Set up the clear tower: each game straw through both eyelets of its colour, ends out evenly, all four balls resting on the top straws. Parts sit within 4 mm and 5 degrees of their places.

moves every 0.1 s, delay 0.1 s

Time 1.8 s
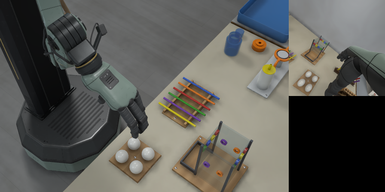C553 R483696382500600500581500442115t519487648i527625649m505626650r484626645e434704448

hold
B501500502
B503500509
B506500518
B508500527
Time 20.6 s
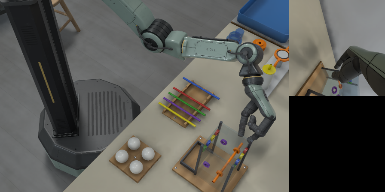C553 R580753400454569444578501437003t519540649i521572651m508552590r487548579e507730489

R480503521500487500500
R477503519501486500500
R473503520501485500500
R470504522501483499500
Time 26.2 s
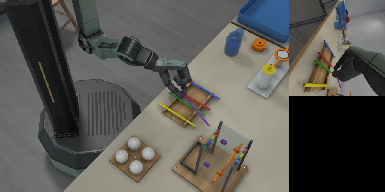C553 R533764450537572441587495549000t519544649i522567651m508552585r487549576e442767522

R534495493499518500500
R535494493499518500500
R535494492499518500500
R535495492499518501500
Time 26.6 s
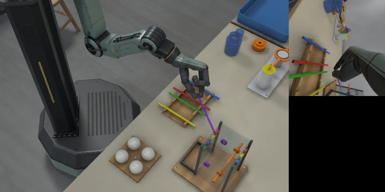C553 R547762447518572433597497523000t519544649i522567651m508552585r487549576e451766517

R535495492499517501500
R535495492499517500500
R535495492499518500500
R535495492499518501500
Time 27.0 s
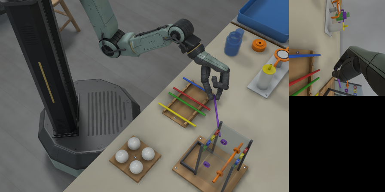C553 R564759442496571430600498492000t519544649i522567651m508552585r487549576e472760512

R535495491499518501500
R535495491499518501500
R534495491499518501500
R532495492499516501500
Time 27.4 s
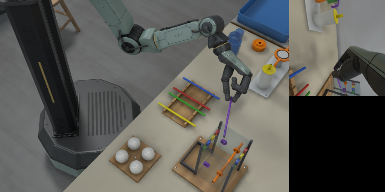C553 R576757439478571433595499468000t519544649i522567651m508552585r487549576e487753509

R530495492499515501500
R527496492499514501500
R524497492499512500500
R521498493500511500500
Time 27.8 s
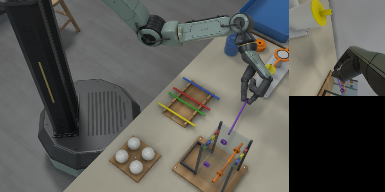C553 R589755436461569439584500446000t519544649i522567651m508552585r487549576e506739507

R514499489500509500500
R503501483500507500500
R496503484500504500500
R497502492
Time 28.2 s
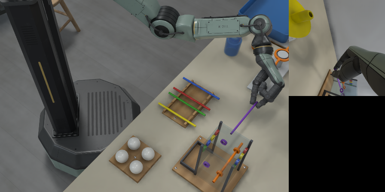C553 R594754431452569446575500434000t519544649i522567651m508552585r487549576e516727504

hold
hold
R500500500
R498499499
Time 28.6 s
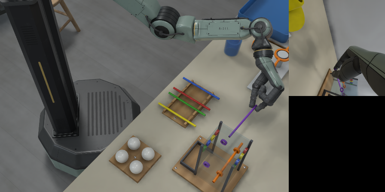C553 R594755429452569446574500433000t519544649i522567651m508552585r487549576e516727503

R494497498500498500500
R491496498501497500500
R489496498501497500500
R491497496
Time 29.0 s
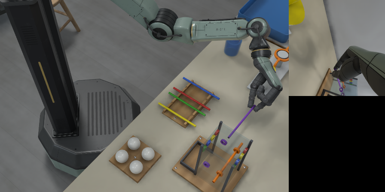C553 R592754428453569445576501435000t519544649i522567651m508552585r487549576e514730502

R493499494
R494499493
R494500493
R495500494
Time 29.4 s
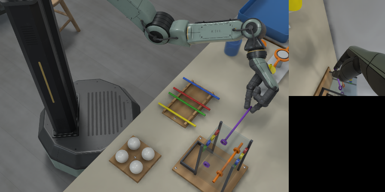C553 R588753426454570445577501436000t519544649i522567651m508552585r487549576e511732501

hold
hold
hold
hold
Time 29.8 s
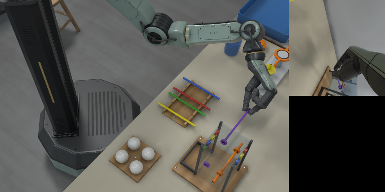C553 R587753424454570445577501436000t519544649i522567651m508552585r487549576e510733501

R493500491
R485500481501500500500
R479500474
R476499471
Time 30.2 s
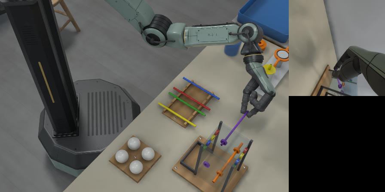C553 R584753420454570445577501436000t519544649i522567651m508552585r487549576e508734499

R476500472
R479500475
R485500481
R490500487
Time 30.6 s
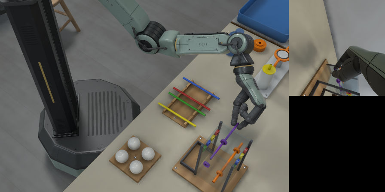C553 R573753407454570446577501436000t519544649i522567651m508552585r487549576e502737493

R495500494
hold
hold
hold
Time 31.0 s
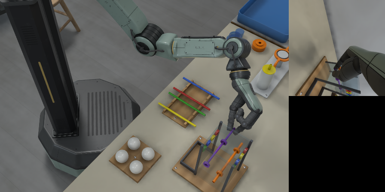C553 R571753405454570446577501436000t519544649i522567651m508552585r487549576e501738492

R495500493
R489500487
R487500485
R489499486
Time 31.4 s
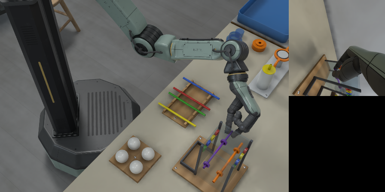C553 R568753401454570446577501436000t519544649i522567651m508552585r487549576e500738491

R494499492
hold
hold
hold
Rt500501499i500498499
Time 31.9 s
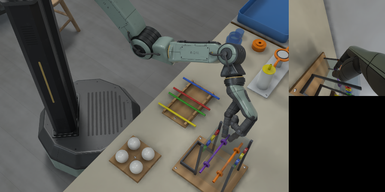C553 R566753398454570446577501436000t519544649i522567651m508552585r487549576e498739489

Rt500501500i500499500
Rt500499500i500501500
Ri500501500
Rt500499500i500501500
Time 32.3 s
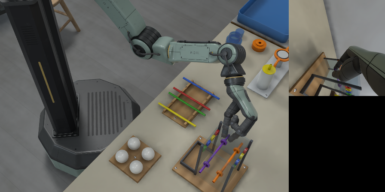C553 R566753398454570446577501436000t519543649i522567651m508552585r487549576e498739489

Rt500499500i500502500
Rt500496500i499504500
hold
Rt500498500i499504500m500500502r500499502
